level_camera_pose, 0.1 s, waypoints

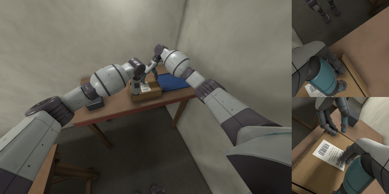R 36 550 697, 12 99 3, -95 12 -27, 101, tips 22 -3 153, 30 118 154, 6 119 155. L -97 549 581, -20 70 69, -19 -71 67, 16, tips 21 -39 153, 30 -77 155, 6 -74 154. Base. Camera 664, 0 75 67, 100 0 0
R509638424512599503405512473101t500500500i500500500m500500500 L476637395480570569481429567016t500500500i500500500m500500500 B500500500

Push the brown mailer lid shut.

R509639427514599502405514472100t499500500i500499500m500496500 L476638395480570569480428567017m500498500
